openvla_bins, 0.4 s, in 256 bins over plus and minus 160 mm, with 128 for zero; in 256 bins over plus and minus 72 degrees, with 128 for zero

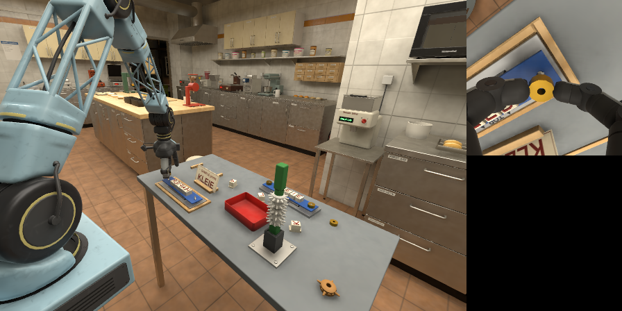R -311 86 1004, -3 91 42, -14 -42 90, 23, tips 0 -27 157, 30 100 174, 0 19 160, -30 101 173. Camera 1313, 2 -93 -37

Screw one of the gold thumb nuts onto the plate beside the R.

128 132 129 126 128 128 13 128 128 128 128 128 128 128 128 128 128 128 128
